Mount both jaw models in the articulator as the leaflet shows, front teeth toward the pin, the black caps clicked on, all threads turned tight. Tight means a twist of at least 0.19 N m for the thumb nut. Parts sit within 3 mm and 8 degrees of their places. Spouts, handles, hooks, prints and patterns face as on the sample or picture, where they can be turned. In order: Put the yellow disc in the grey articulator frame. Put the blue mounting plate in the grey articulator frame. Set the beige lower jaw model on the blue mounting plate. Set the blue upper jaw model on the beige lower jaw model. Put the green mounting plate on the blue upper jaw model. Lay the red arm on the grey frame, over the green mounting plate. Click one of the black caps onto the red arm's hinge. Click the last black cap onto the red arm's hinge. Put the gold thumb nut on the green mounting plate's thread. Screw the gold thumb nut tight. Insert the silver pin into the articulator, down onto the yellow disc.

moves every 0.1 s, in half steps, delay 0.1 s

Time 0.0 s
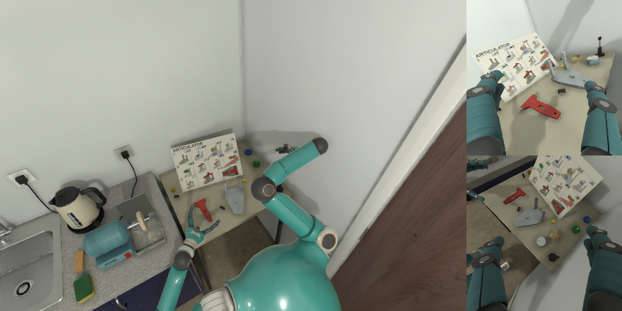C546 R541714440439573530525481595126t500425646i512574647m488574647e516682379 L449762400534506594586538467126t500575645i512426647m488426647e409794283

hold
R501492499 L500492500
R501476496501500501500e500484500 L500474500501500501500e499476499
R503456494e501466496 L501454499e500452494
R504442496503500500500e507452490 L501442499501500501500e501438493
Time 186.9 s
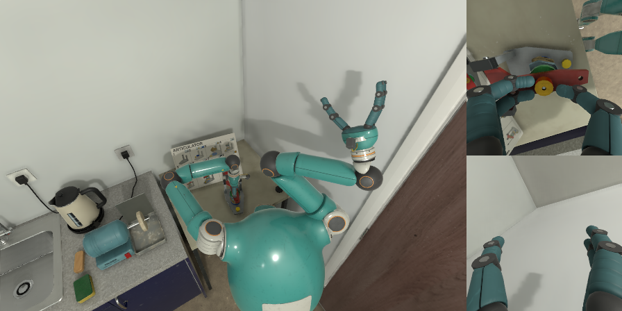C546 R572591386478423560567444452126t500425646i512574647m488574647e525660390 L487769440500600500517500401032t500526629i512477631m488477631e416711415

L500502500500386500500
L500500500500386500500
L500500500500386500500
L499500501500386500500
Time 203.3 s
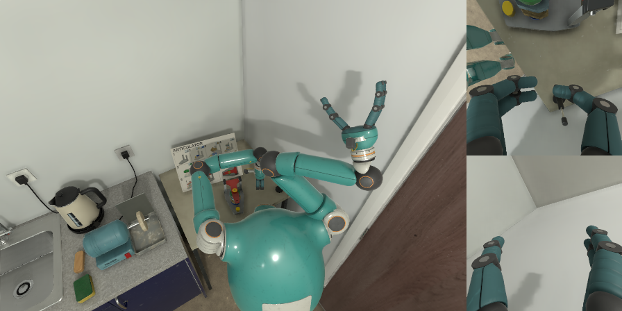C546 R572591386478423560567444452126t500425646i512574647m488574647e525660390 L527766449500600498504502600019t500519627i512483629m488483629e454711431

L600498542
L596502544
L585506544i500499500
L565510536501500499500
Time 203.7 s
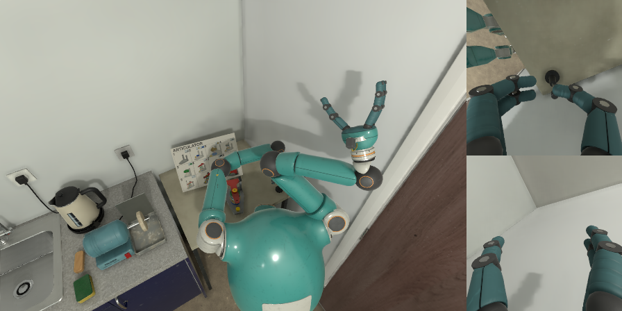C546 R572591386478423560567444452126t500425646i512574647m488574647e525660390 L547766457499600496504504600023t500521629i512481631m488480631e478711431

L545512525
L525512515
L509510508500500500500
L502506504
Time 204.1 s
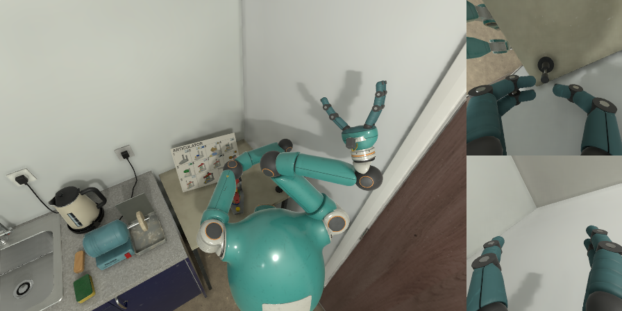C546 R572591386478423560567444452126t500425646i512574647m488574647e525660390 L554768461499600497504503600023t500521629i512480631m488480631e487712429

hold
hold
hold
L500506500
L500514500500498497500
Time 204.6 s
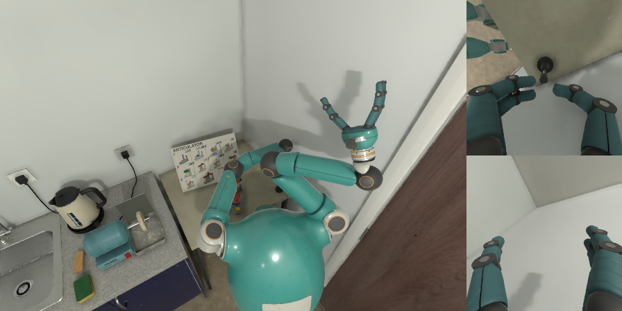C546 R572591386478423560567444452126t500425646i512574647m488574647e525660390 L554769461499600497504504600023t500521629i512480631m488480631e487712429

L497522500
L497526500
L500526500
L500522500
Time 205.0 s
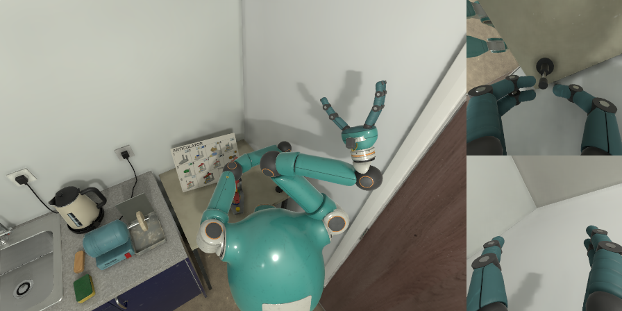C546 R572591386478423560567444452126t500425646i512574647m488574647e525660390 L553774461501600496503504600023t500521629i512480631m488480631e486715429

L500516500
L500510500
hold
hold
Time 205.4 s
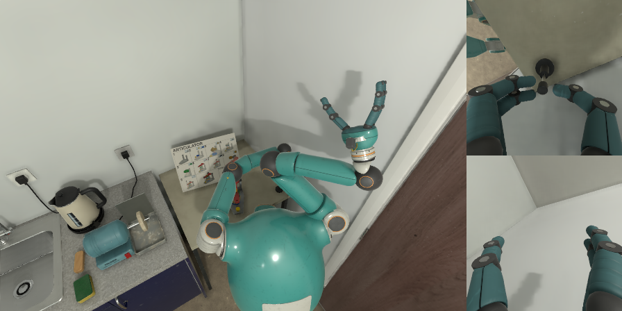C546 R572591386478423560567444452126t500425646i512574647m488574647e525660390 L553777461501600496503504600023t500521629i512480631m488480631e486716429

Lt500495500i500505500m500504500
Lm500505500
Lt500495500i500505500m500505500
Lt500497500i500505500m500505500
Lt500497500i500505500m500505500
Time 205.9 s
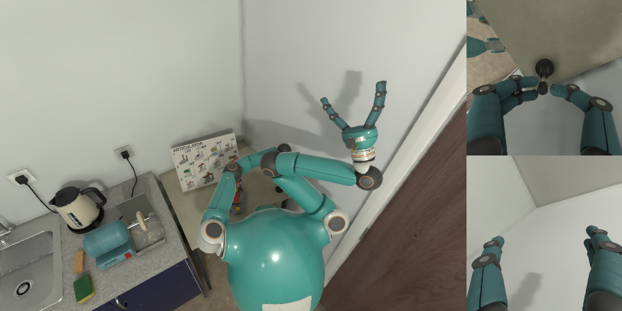C546 R572591386478423560567444452126t500425646i512574647m488574647e525660390 L553777461501600496503504600015t500516629i512485631m488484631e486716429

Lt500497500i500505500m500505500
Lt500497500i500506500m500505500
Lt500496500i500506500m500505500
Lt500499499i500501499m500501499
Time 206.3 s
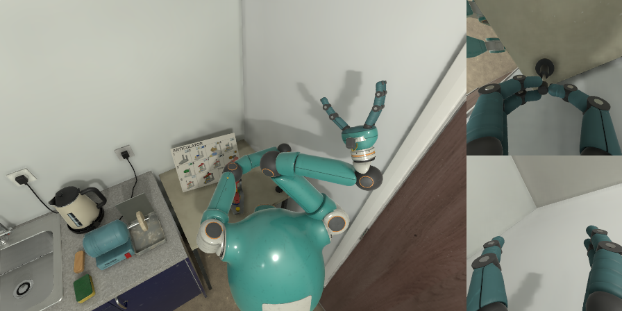C546 R572591386478423560567444452126t500425646i512574647m488574647e525660390 L553777461501600496503504600007t500514630i512490631m488489631e486716429

Lt500496496i500503497m500504497
Lt500492494i500505495m500506495
Lt500491494i500507495m500507495
Li500507496m500508496
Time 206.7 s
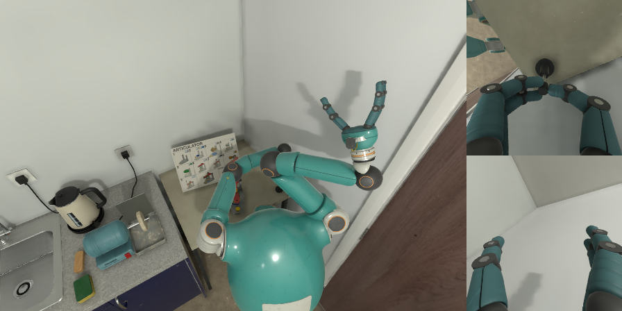C546 R572591386478423560567444452126t500425646i512574647m488574647e525660390 L553777461501600496503504600004t500513629i512491630m488490630e486716429

hold
hold
L500492500
L500482500
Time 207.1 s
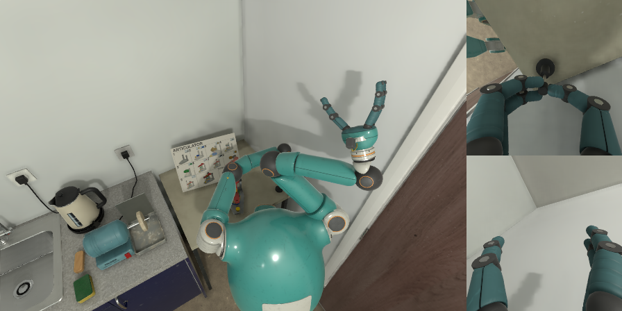C546 R572591386478423560567444452126t500425646i512574647m488574647e525660390 L553777461501600496503504600004t500512628i512491630m488491630e486716429

L500468500
L497454500
L491442497500502500500
L480436492500506500500
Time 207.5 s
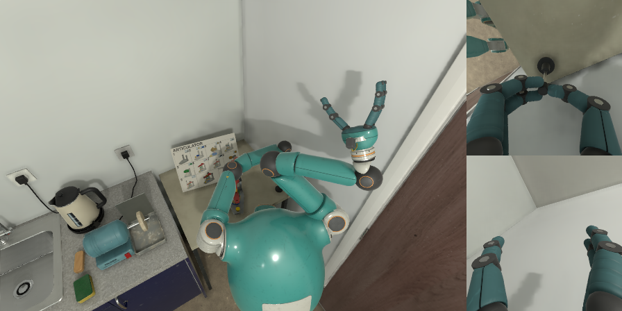C546 R572591386478423560567444452126t500425646i512574647m488574647e525660390 L553770461501600496503504600004t500512628i512491630m488491630e486713429

L460440484500510500500
L440446476500512500500
L420456469500516500500
L405462463500522500500
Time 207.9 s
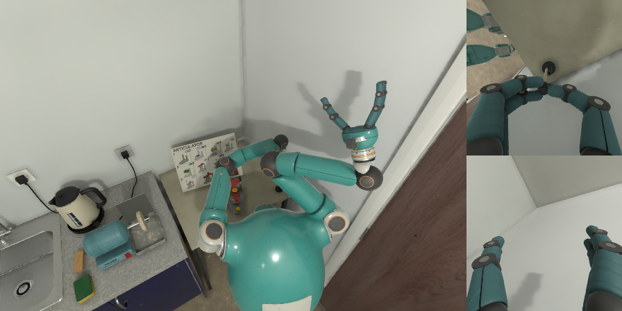C546 R572591386478423560567444452126t500425646i512574647m488574647e525660390 L543756457501600497511503599004t500512628i512491630m488491630e471705431

L400464461499524501500
L398462459499522501500
L398462459499522501500
L397464461499524501500e397468469
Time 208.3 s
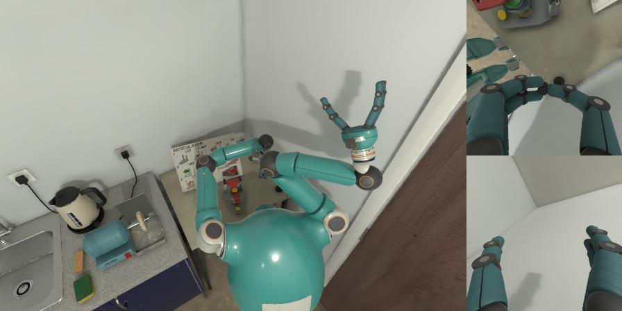C546 R572591386478423560567444452126t500425646i512574647m488574647e525660390 L524749450500600497525503597004t500512628i512491630m488491630e453702430

L397464458497524500500e400464461
L398462459497522500500
L404468462499522501500
L411474466499520501500e422472446
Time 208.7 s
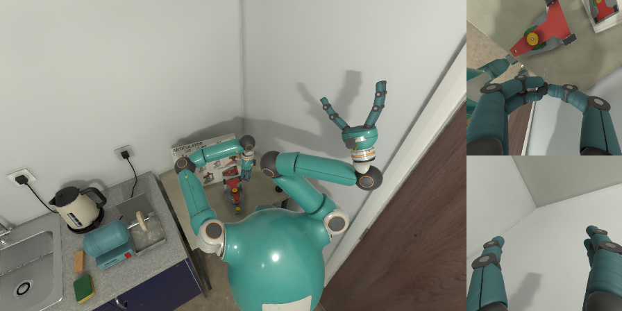C546 R572591386478423560567444452126t500425646i512574647m488574647e525660390 L500740440500600497543503590004t500512628i512491630m488491630e427696420

L428484471499516501500e438470450
L448490479499512501500
L470502488
L487502496500504500500
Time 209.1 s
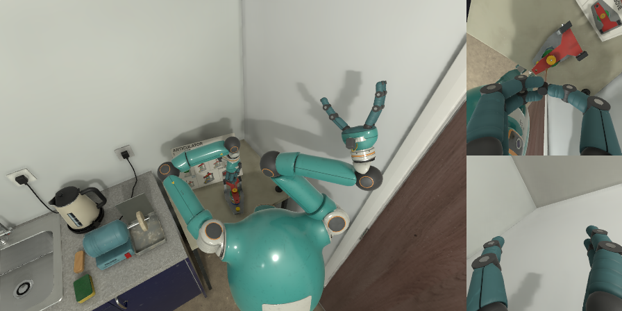C546 R572591386478423560567444452126t500425646i512574647m488574647e525660390 L487738435499600497552503585004t500512628i512491630m488491630e418693412

L497504500
L500502500t500492496i500508496m500508495
R500500500
hold
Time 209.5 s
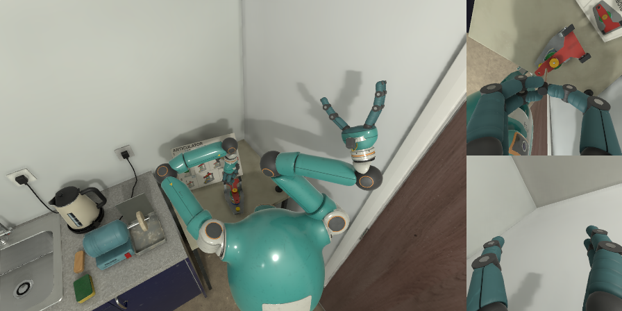C546 R572591386478423560567444452126t500425646i512574647m488574647e525660390 L485738435499600497554503584004t500512628i512491630m488491630e416693411

L501502499
L504508493499500501500
L509516484496500502500
L516528474496500502500
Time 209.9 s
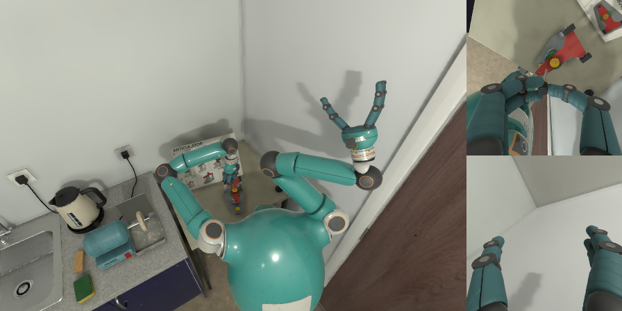C546 R572591386478423560567444452126t500425646i512574647m488574647e525660390 L485739433498600496554504584004t500512629i512491631m488491630e417694412

L522536465494498503500
L519538468
L513534477496500502500
L505526489
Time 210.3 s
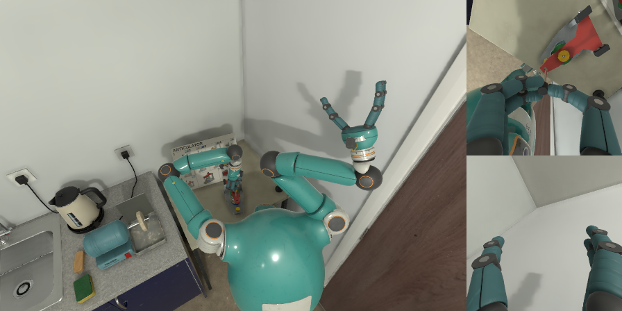C546 R572591387478423560567444452126t500425646i512574647m488574647e525660390 L489746428497600493553507585004t500512629i512491631m488491630e418696414

L503516497
hold
hold
L500500500
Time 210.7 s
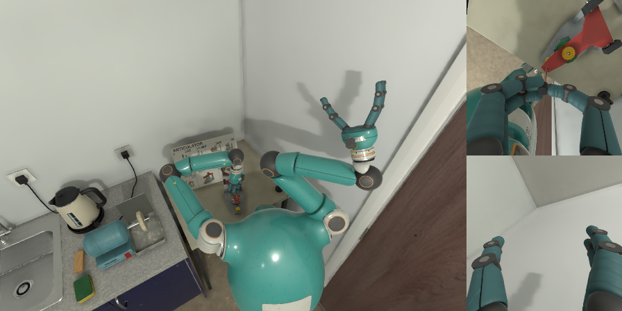C546 R572591386478423560567444452126t500425646i512574647m488574647e525660390 L490749426496600492553509584004t500512629i512491631m488491630e419698415

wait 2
L500502500
L500504500501500499500
L500506500
L499508501
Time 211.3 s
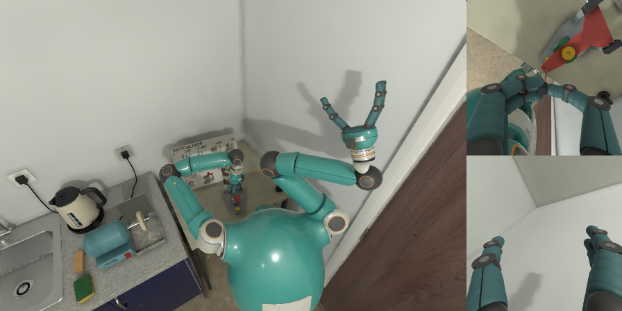C546 R572591387478423560567444452126t500425646i512574647m488574647e525660390 L490750426497600493553508584004t500512629i512491631m488491630e419698415

L499510499
L500512500
L500510500
L500508500
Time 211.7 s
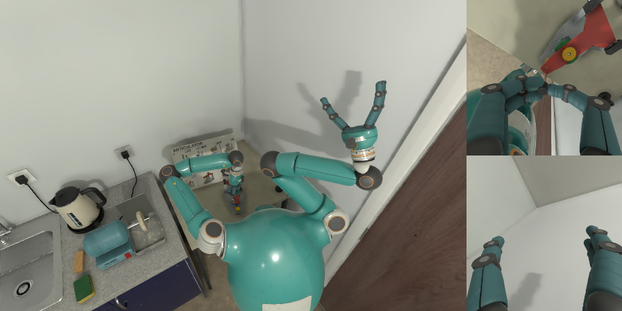C546 R572591387478423560567444452126t500425646i512574647m488574647e525660390 L490752426497600493553508584004t500512629i512491631m488491630e418699415

L500506500
hold
L500500500
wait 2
L500508500
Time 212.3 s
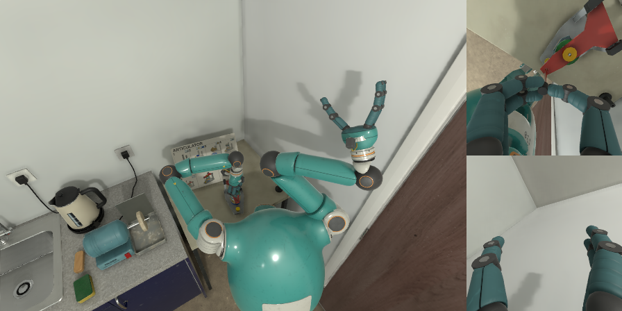C546 R572591386478423560567444452126t500425646i512574647m488574647e525660390 L490753426497600493553508584004t500512629i512491631m488491630e418700415

L500516500
L500530500
L501540501
L501544499
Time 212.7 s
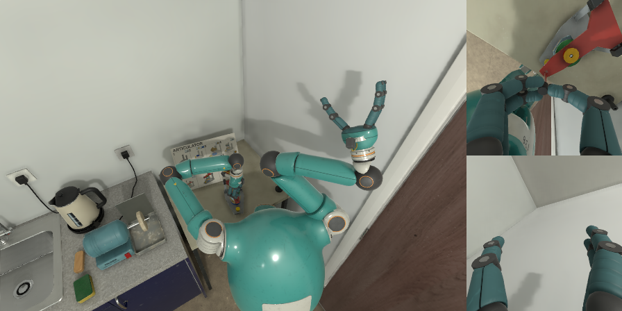C546 R572591387478423560567444452126t500425646i512574647m488574647e525660390 L490759426497600493553508584004t500512629i512491631m488491630e418703415

L500542500
L500540500
L501532501
L503524500
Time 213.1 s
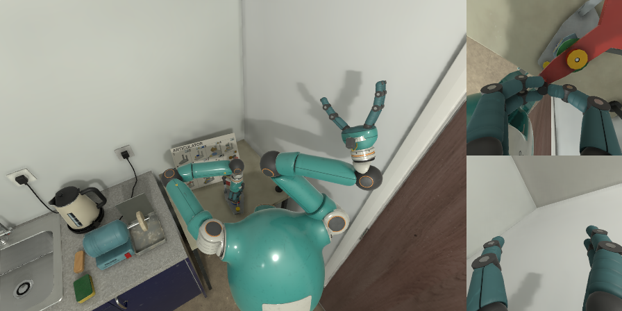C546 R572591387478423560567444452126t500425646i512574647m488574647e525660390 L490767426497600493553508584004t500512629i512491631m488491630e418708416

L503518500
L503514500t500492497i500508495
L501512501
L500508500
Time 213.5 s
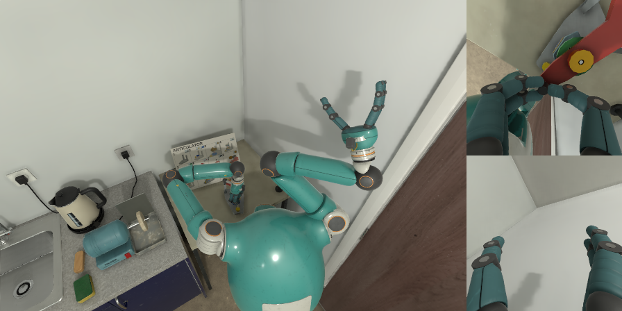C546 R572591386478423560567444452126t500425646i512574647m488574647e525660390 L490771426497600493553508584004t500512629i512491631m488491630e418710416

hold
hold
L500500500
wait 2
Lt500496498i500504497m500504497
Lt500500499i500501500m500501500
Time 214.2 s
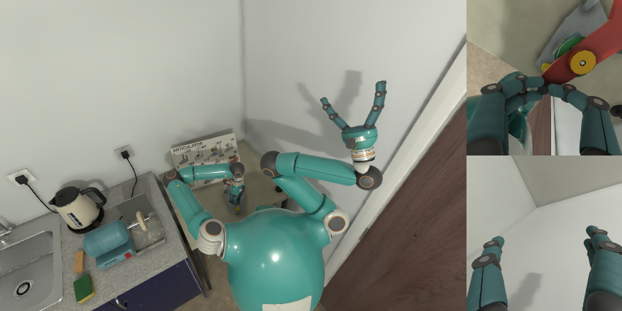C546 R572591387478423560567444452126t500425646i512574647m488574647e525660390 L490771426497600493553508584004t500512629i512491631m488491630e418711417

Lt500502500i500498500m500498500
Lt500503500i500497500m500497500
Lt500504500i500496500m500496500
Lt500508500i500490500m500491500
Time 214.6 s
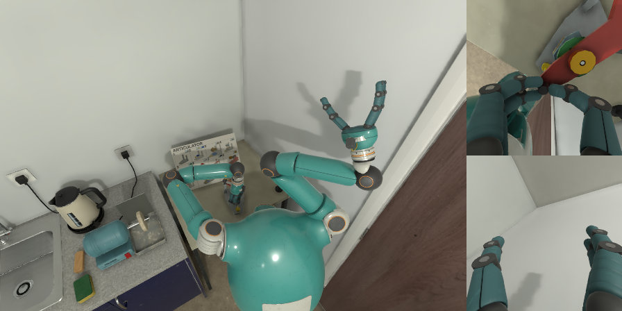C546 R572591387478423560567444452126t500425646i512574647m488574647e525660390 L490771426497600493553508584010t500515629i512489631m488488631e418711417

Lt500506500
hold
hold
hold
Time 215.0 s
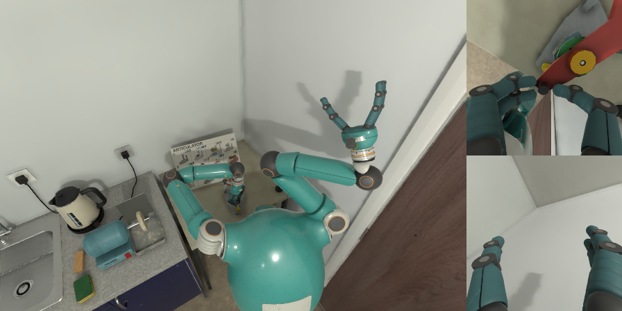C546 R572591387478423560567444452126t500425646i512574647m488574647e525660390 L490771426497600493553508584023t500521629i512480631m488481631e418711417

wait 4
L500494500501500501500
L500482500503500500500t500499500i500501500e497480497
L499462499511500497500
L499444499520500494500
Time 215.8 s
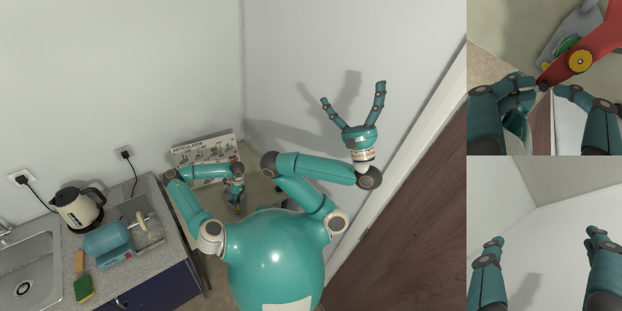C546 R572591387478423560567444452126t500425646i512574647m488574647e525660390 L490767426498600496553504585023t500521629i512480631m488480631e418707416

L500434497525500491500
L498436496527500492500
L500452497522500494500
L501470499515500495500
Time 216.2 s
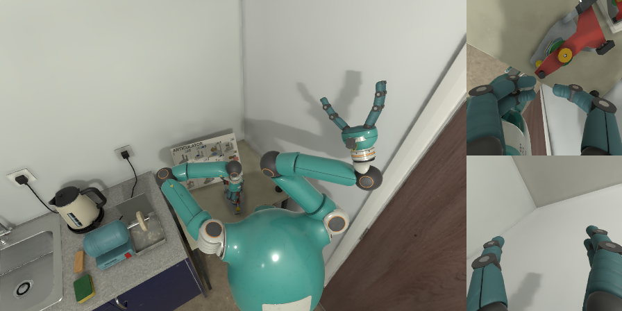C546 R572591386478423560567444452126t500425646i512574647m488574647e525660390 L490754426503599515553486584023t500521629i512481631m488480631e414699411

L500486500
hold
L500500500500500500500
hold
hold
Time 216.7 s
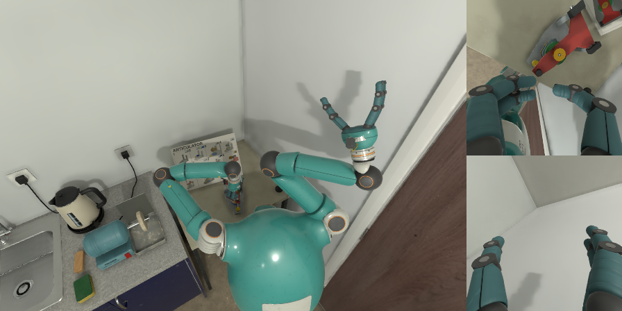C546 R572591387478423560567444452126t500425646i512574647m488574647e525660390 L490753426504598518553483583023t500521629i512481631m488480631e413698410

L500500500
hold
hold
hold
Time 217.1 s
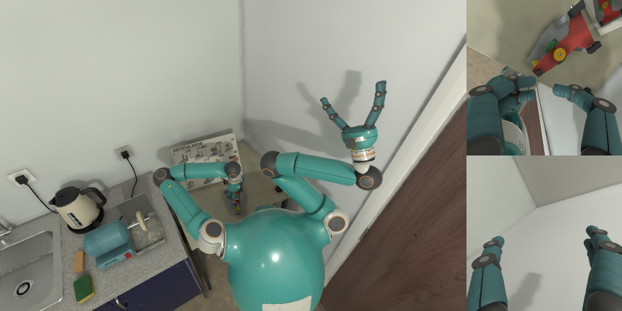C546 R572591386478423560567444452126t500425646i512574647m488574647e525660390 L490753426504598518553483583023t500521629i512481631m488480631e413698410

hold
hold
hold
hold
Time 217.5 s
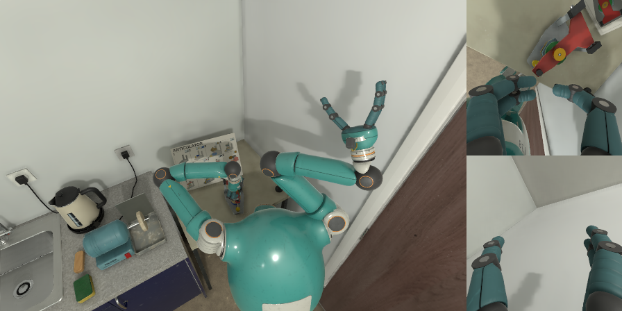C546 R572591386478423560567444452126t500425646i512574647m488574647e525660390 L490753426504598518553483583023t500521629i512481631m488480631e413698410

done
